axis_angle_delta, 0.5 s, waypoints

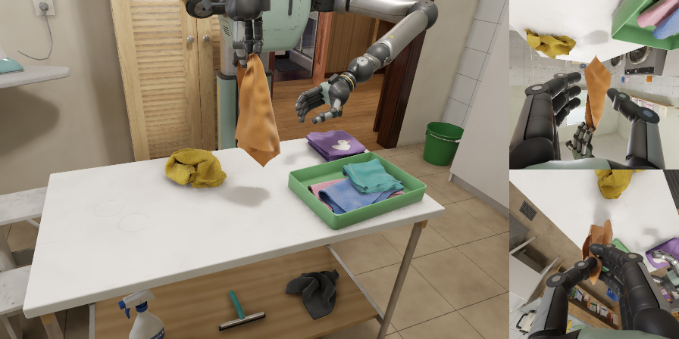R 565 -279 1165, 14 -1 -99, -76 64 -11, 0, tips 0 -4 143, 23 3 144, 0 13 147, -23 3 144. L 510 -56 981, 25 -87 -42, 96 28 1, 39, tips 0 29 145, 23 -28 146, 0 -28 147, -23 -29 146. Base. Camera 1327 -592 1374, -78 36 -51, 40 92 3

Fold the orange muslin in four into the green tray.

right position: -0.2 0.5 0.0; rotation: 0.92 0.38 0.10 0.2; thumb: 0.0 0.7 -0.4; index: 0.0 0.0 0.0; middle: 0.0 -1.0 -0.4; ring: 0.0 -0.1 0.0
left position: -0.1 -0.2 0.0; rotation: -0.99 0.14 -0.05 0.1; gripper: 3.9; thumb: 0.0 0.1 0.0; index: 0.0 0.0 0.0; middle: 0.0 0.1 0.0; ring: 0.0 0.0 0.0
base: 0.0 0.0 0.0
